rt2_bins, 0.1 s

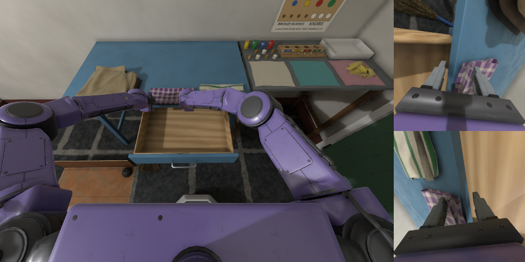R 672 39 796, 59 0 -81, -81 0 -59, 58. L 672 262 796, 59 0 -81, 81 0 59, 58. Base. Head 0 60. Camera 115 0 1439, 50 0 -87, 0 -100 0

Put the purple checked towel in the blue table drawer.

0 126 128 129 128 124 128 123 126 128 129 128 125 128 122 128 128 128 128 128
